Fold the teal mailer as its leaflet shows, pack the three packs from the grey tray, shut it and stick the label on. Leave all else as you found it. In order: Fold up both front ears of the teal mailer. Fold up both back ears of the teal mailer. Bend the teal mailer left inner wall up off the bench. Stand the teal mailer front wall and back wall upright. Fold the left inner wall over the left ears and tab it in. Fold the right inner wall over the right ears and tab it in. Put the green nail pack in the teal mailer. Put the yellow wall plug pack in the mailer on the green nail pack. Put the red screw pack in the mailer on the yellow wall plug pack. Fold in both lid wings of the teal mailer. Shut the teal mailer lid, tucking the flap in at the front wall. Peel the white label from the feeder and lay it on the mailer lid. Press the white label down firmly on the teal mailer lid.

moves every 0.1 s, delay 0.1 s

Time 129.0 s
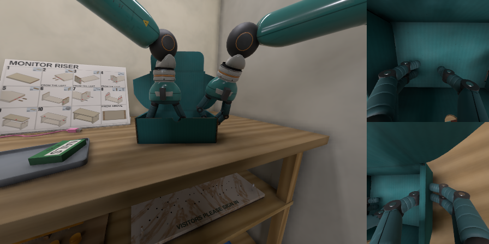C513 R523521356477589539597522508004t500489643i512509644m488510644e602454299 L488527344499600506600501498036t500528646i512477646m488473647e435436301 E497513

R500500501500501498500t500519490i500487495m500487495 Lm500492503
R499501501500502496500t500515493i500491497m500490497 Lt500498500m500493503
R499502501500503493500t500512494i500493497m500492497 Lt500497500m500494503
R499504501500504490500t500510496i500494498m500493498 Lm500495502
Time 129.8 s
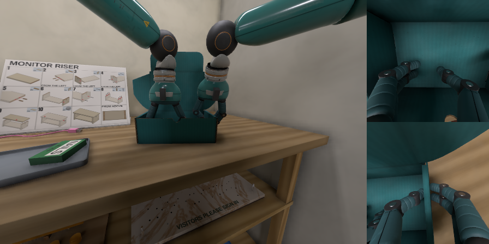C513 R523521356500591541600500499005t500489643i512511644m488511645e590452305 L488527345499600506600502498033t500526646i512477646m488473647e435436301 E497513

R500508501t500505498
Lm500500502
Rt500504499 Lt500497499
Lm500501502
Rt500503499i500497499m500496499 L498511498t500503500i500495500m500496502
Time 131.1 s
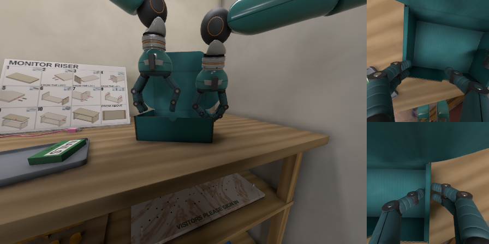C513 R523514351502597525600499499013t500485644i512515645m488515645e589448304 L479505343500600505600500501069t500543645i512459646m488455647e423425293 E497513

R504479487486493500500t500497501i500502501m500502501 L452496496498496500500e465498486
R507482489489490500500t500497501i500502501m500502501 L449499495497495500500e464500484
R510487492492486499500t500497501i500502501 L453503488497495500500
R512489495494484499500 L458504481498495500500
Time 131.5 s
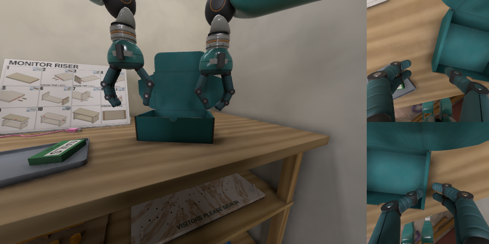C513 R526504345500600505599499515019t500482645i512517646m488518646e590445303 L456504340500600501600500508068t500543645i512459646m488458647e408425286 E497513

R511490496495482499500m500501500 L465506472499495500500
R510493497496482499500i500501500 L470509463500494500500
R510495498498482499500 L474512457500494501500e464508472
R508496498499482500500 L477513457499495501500
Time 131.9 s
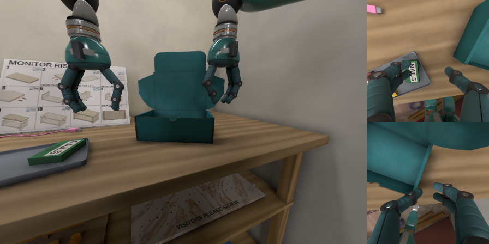C513 R530501344500600500593500538021t500481645i512518647m488518646e593444302 L443507327500600501599500516068t500543645i512459646m488458647e391426274 E497513

R507497499499482500500 L480516464499496500500
R507498500500481500500 L485520472499496500500
R507498500500481500500 L492525484
R508499499500482499500 L497527495
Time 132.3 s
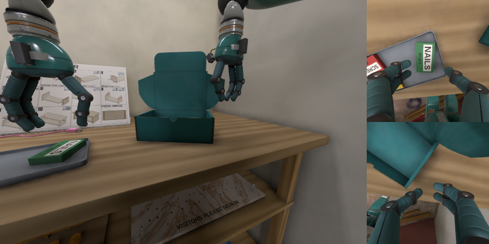C513 R533499343500600500578500563021t500481645i512519647m488518646e595445301 L435514312500600500598500522068t500543645i512459646m488458647e383431267 E497513

R507499500500482499500 L499518500500500500500
R506498500500482500500 L500507500
R506498499500485500500
R505499499499488500500e503496497 L500501500
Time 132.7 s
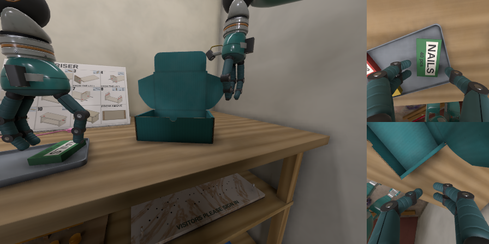C513 R537498343501600500556499583021t500481645i512519647m488518646e597446300 L435521311500600500598500522068t500543645i512459646m488458647e383432268 E497513

Re501497499 Le502498501
R500500500500498500500
R500500500
hold
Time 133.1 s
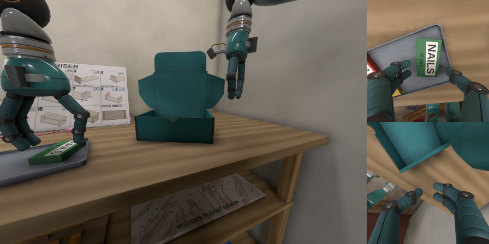C513 R537498343501600500551500586021t500481645i512519647m488518646e598445299 L435521312500600500598500522068t500543645i512459646m488458647e383432268 E497513

L500500500
hold
hold
R500499499
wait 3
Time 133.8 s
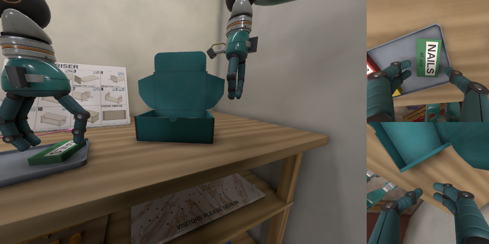C513 R537498342501600500551500586021t500481645i512519647m488518646e598445299 L435521312500600500598500522068t500543645i512459646m488458647e383432268 E497513

L500502500t500498500i500501500m500501500
L499505501t500495500i500504500m500504500
L499508501t500499500i500501500m500501500
L499510501t500495500i500504500m500504500
L500510500t500498500i500502500m500502500
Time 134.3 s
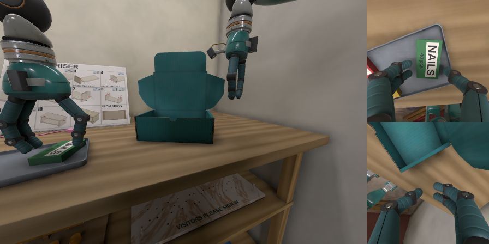C513 R537498342501600500551500586021t500481645i512519647m488518646e598445299 L435523312500600500598500522063t500540645i512461647m488460647e383433269 E497513

L500509500t500496500i500503500m500503500
L500508500t500501500i500501500m500501500
L500506500t500501500
L500503500
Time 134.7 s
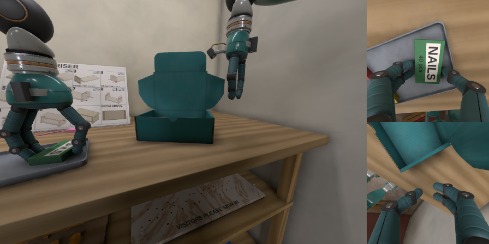C513 R537498342501600500551500586021t500481645i512519647m488518646e598445299 L435527312500600500597500522058t500538645i512463647m488462646e384434270 E497513

Li500499500
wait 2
Lt500492500i500508500m500508500
L500502500t500498500i500502500m500502500
Lt500493500i500505500m500506500
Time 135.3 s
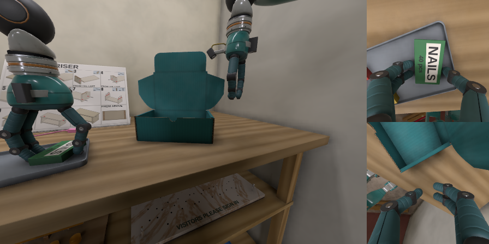C513 R537498342501600500551500586021t500481645i512519647m488518646e598445299 L435527312499600500598501522054t500536645i512466647m488464646e384434271 E497513

Lt500489498i500508499m500509499
Lt500488498i500509499m500510499
Lt500489498i500510498m500509499
Li500510498m500509499
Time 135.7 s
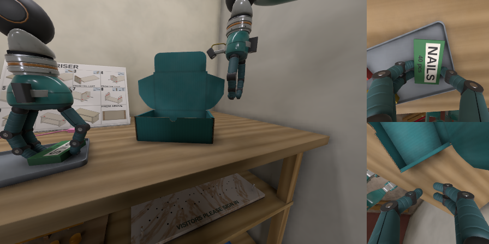C513 R537498342501600500551500586021t500481645i512519647m488518646e598445299 L435527312499600500598500522047t500532645i512468646m488467646e384434270 E497513

hold
Lm500509499
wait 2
L500495500
L501487502
R500500500 L505480510500501500500t500491498i500509499m500507499
L509476520500502500500e512489508
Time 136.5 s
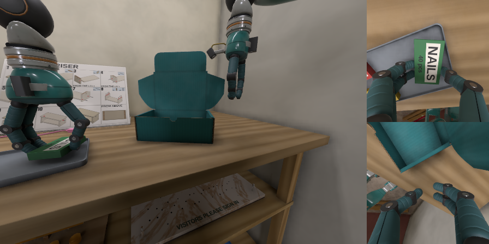C513 R537498342501600500551500586021t500481645i512519647m488518646e598445299 L435522314500600500598500522047t500532645i512468646m488468646e384433270 E497513

L514477531500504500500e519489516
L517479539500505500500e525493523
L518480543500505500500e527496525
L519480542501505500500e528497524
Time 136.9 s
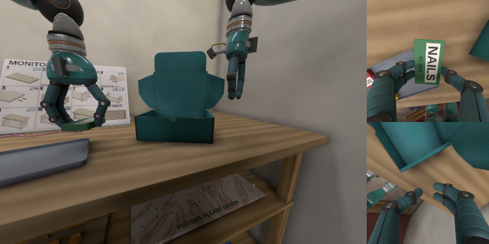C513 R537498342501600500551500586021t500481645i512519647m488518646e598445299 L443511332500600500599500514047t500532645i512468647m488468646e394429279 E497513

L521482539501506500500e529499523
L524484535500506500500e531500522
L530487527500505500500
L536490519501505500500
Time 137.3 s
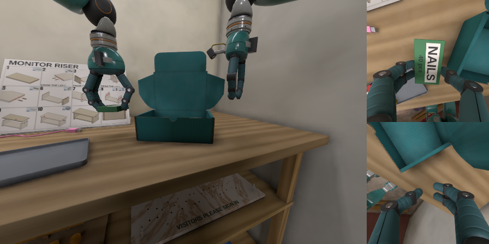C513 R537498342501600500551500586021t500481645i512519647m488518646e598445299 L453505345500600500600500507047t500532645i512468647m488468646e408429289 E497513

L542495509501505500500
L547498502501506500500
L549499499500506500500
L550500499500505500500e536500510
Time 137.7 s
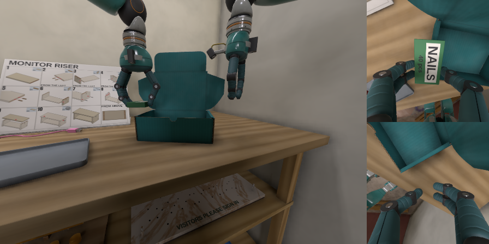C513 R537498342501600500551500586021t500481645i512519647m488518646e598445299 L473504347500600500600500498047t500532645i512468647m488468646e423430296 E497513

L549502499501505500500e539501510
L545505498501505500500e535504508
L535516498500504500500
L522527500500503499500
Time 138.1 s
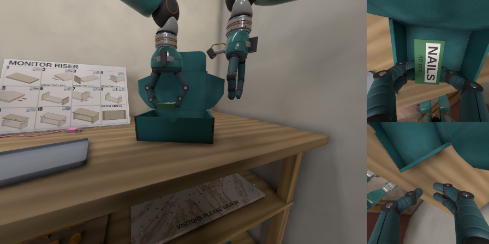C513 R537498342501600500551500586021t500481645i512519647m488518646e598445299 L492507347499600500600501491047t500532645i512468647m488468646e438432299 E497513

L512537501
L504542500
L500534500
L499522499
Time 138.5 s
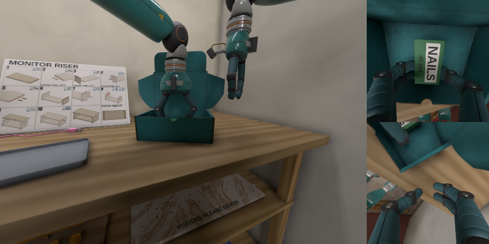C513 R537498342501600500551500586021t500481645i512519647m488518646e598445299 L496523347500600500599500489047t500532645i512468647m488468646e441441303 E497513

L499513500
L500508500
hold
hold
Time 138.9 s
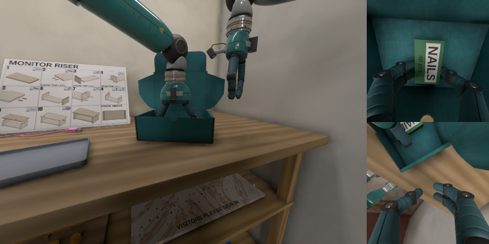C513 R537498342501600500551500586021t500481645i512519647m488518646e598445299 L495527347500600501599500489047t500532645i512468647m488468646e441443303 E497513

hold
L500502500t500495499i500504499m500504499
Lt500499500i500500501m500501500
Lt500501500i500498500m500498500
Lt500502500i500497500m500497500
Lt500503500i500496500m500496500
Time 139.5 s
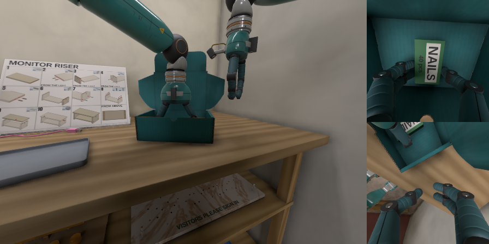C513 R537498342501600500551500586021t500481645i512519647m488518646e598445299 L496527347500600501599500489051t500534645i512467646m488467646e441443303 E497513

Lt500508500i500491500m500491500
Lt500510500i500490500m500490501
Li500490500m500490501
Lt500502500i500493500m500493501
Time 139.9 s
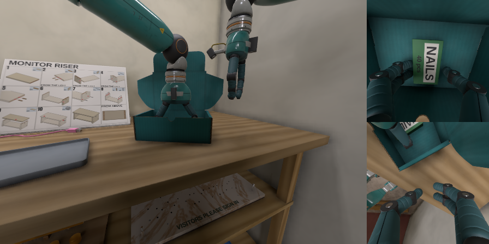C513 R537498342501600500551500586021t500481645i512519647m488518646e598445299 L496527347500600501599500489066t500542645i512459646m488459646e441443303 E497513

Li500499500m500494500
L499497500500500500500i500502500m500496500
L499489500i500503500
L500477500m500502500e498485495
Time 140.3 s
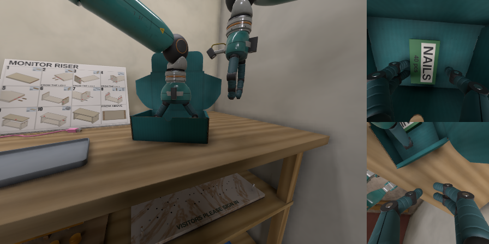C513 R537498342501600500551500586021t500481645i512519647m488518646e598445299 L495525347500600501599500489071t500543645i512457646m488454646e441442303 E497513

L500467499m500504500e499481494
L497465500500501500500m500505500e497482494
L491469500m500503500
L482475501500503500500
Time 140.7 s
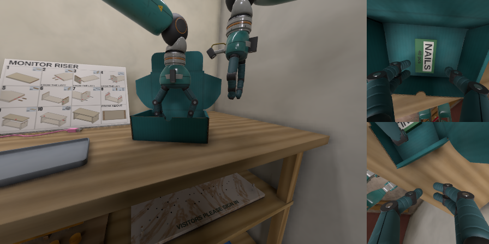C513 R537498342500600500551500586021t500481645i512519647m488518646e598445299 L494511347500600501599500489068t500543645i512458646m488458646e439434300 E497513

L472484501499505500500
L462490501499506500500
L455496501500507501500
L450499502500507501500
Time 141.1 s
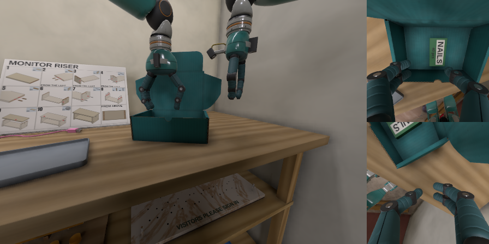C513 R537498342500600500551500586021t500481645i512519647m488518646e598445299 L478506347500600501598500479068t500543645i512458646m488458646e425431297 E497513

L450501502500508500500e464500488
L450501500500508500500e465499486
L453500495500508500500e467501486
L457501488500509500500e466500482
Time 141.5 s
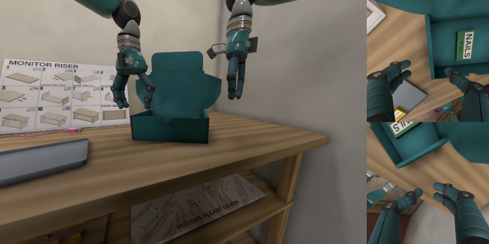C513 R537498342500600500551500586021t500481645i512519647m488518646e598445299 L456506347500600501595500468068t500543645i512458646m488458646e409432291 E497513

L462502479500509501500
L467501471500510501500
L470503464499511500500
L472503460499511500500
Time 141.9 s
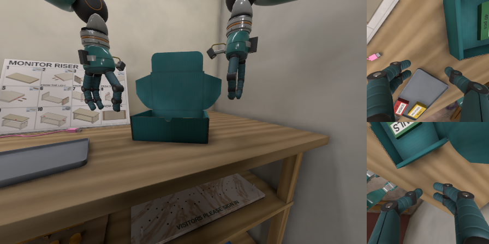C513 R537498342500600500551500586021t500481645i512519647m488518646e598445299 L442507337500600501589500455068t500543645i512458646m488458646e393431279 E497513

L472503458500511501500
L473503458500510501500
L473503458499510500500e471505460
L473503458499511500500
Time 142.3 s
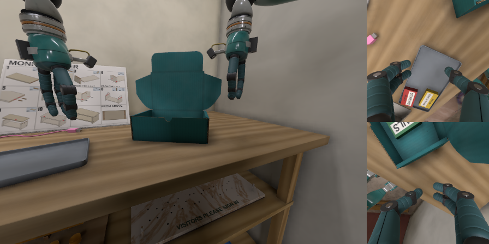C513 R537498342500600500551500586021t500481645i512519647m488518646e598445299 L430508318500600501581501441068t500543645i512458646m488458646e379434262 E497513

L473503458499511500500
L473503458499511500500
L472503458499511501500
L473504459499511501500
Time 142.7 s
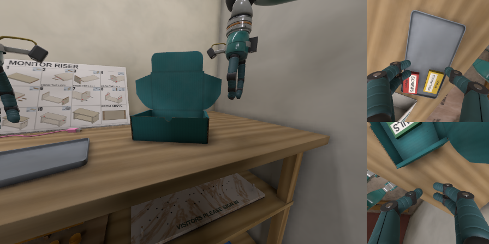C513 R537498342500600500551500586021t500481645i512519647m488518646e598445299 L418509299500600501569501428068t500543645i512458646m488458646e368441241 E497513

L474505460499510500500
L479510467499508500500
L486518479499506500500
L492523489e499509487
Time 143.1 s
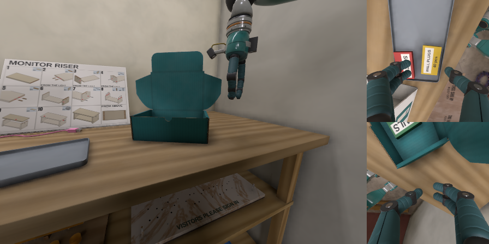C513 R537498342500600500551500586021t500481645i512519647m488518646e598445299 L408513283501600501558500419068t500543645i512458646m488458646e364449222 E497513

L497522496500501501500
L500515499
L501507500
hold
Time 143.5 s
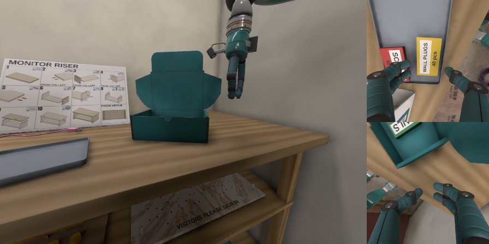C513 R537498342501600500551500586021t500481645i512519647m488518646e598445299 L407520281500600501557501418068t500543645i512458646m488458646e364450222 E497513

hold
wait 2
L500501501t500496500i500504500m500504500
L501504502t500497500i500502500m500502500
L501507502t500494500i500505500m500505500
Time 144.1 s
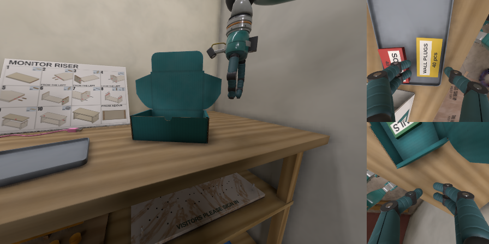C513 R537498342501600500551500586021t500481645i512519647m488518646e598445299 L407521282500600501557501418064t500541645i512460646m488460646e364450223 E497513

L501509501t500499500i500501500m500501500
L500510500t500495500i500504500m500504500
L500510500t500499500i500501500m500501500
L500508500i500501500m500501500
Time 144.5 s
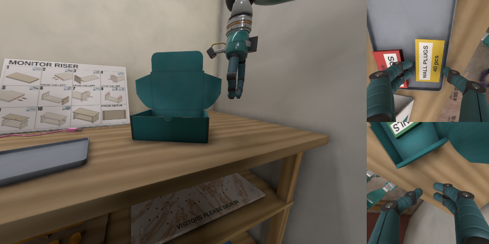C513 R537498342500600500551500586021t500481645i512519647m488518646e598445299 L407525282500600500557500418057t500537645i512463647m488463647e364449224 E497513

L499509501t500501500
L499509501t500502501
hold
Lt500502502
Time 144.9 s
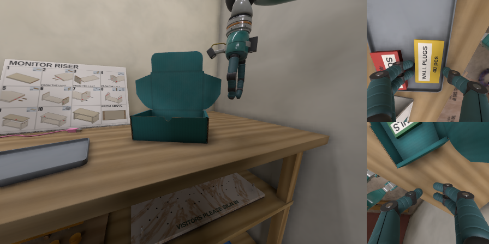C513 R537498342500600500551500586021t500481645i512519647m488518646e598445299 L407525282501600499557499418057t500537644i512463647m488463647e364449225 E497513

hold
Lt500498502i500504500m500504500
L499507500t500490502i500511500m500511500
L499505501t500497501i500503500m500503500
Lt500493500i500505499m500505499
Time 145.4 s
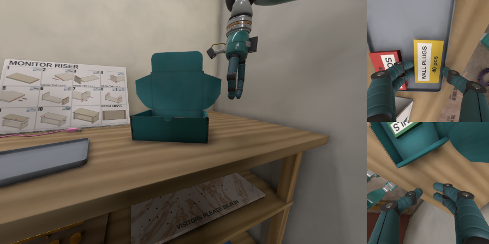C513 R537498342500600500551500586021t500481645i512519647m488518646e597445299 L408525282501600499556498417049t500534645i512468647m488468647e364449225 E497513

L498505502t500489498i500507498m500506498
Lt500488498
Lt500487498i500507499m500507499
hold
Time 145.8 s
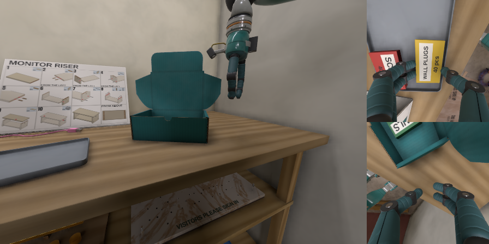C513 R537498342500600500551500586021t500481645i512519647m488518646e597445299 L408525282501600499557499418048t500534645i512469646m488470646e364449225 E497513

hold
hold
L498498502
L499490503
L504484509501498501500
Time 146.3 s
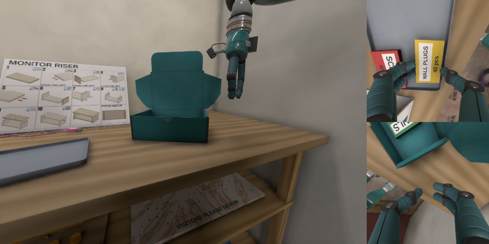C513 R537498342501600500551500586021t500481645i512519647m488518646e598445299 L407523282500600500557500418047t500533645i512469646m488469646e364449224 E497513

L510480517501496500500
L517483529500493500500t500490499
L522487539500491500500
L525489544500491500500e516476553
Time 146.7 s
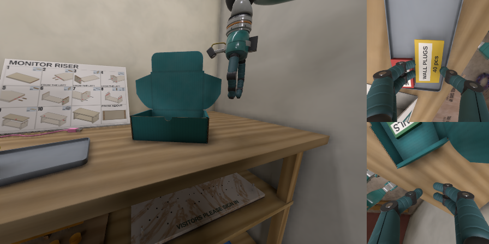C513 R537498342501600500551500586021t500481645i512519647m488518646e598445299 L415516297500600500566500425047t500533646i512469646m488469646e367443239 E497513

L526489544501490500500e521476550
L525488543501490500500
L524489542500490500500
L524489543501491500500
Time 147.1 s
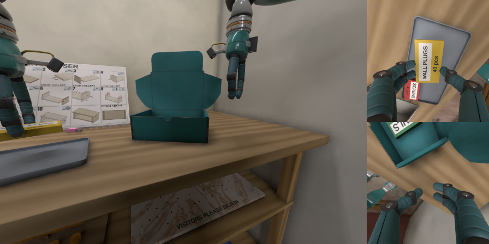C513 R537498342501600500551500586021t500481645i512519647m488518646e598445299 L426510316499600500577501436047t500533646i512469646m488469646e377434261 E497513

L525490543501491499500
L525489543501490499500e531491536
L524489543500490500500e533492534
L525489541500491500500e534496532
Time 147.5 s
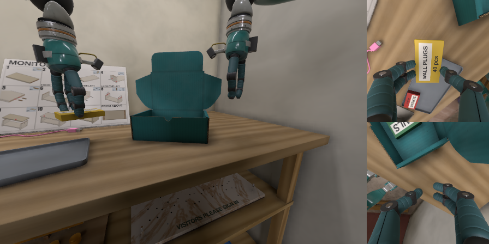C513 R537498342501600500551500586021t500481645i512519647m488518646e598445299 L436506333500600500584500446047t500533646i512469646m488469646e391431277 E497513

L527491538501491500500e534499529
L531492532501490500500e534499525
L535494523501490500500e534498522
L541496513501491500500e533497518
